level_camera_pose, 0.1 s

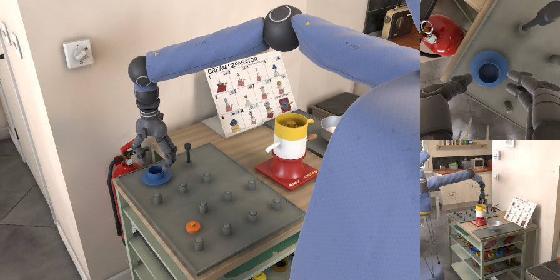R -214 765 1160, 0 100 0, 93 0 -38, 72, tips 0 -48 177, 15 46 178, -15 46 178. Base. Camera 849, -1 51 86, 100 3 0
R447691540500600500593500462072t500500500i500500500m500500500 B500500500

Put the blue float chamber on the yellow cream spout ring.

R447692540500600500593500462072
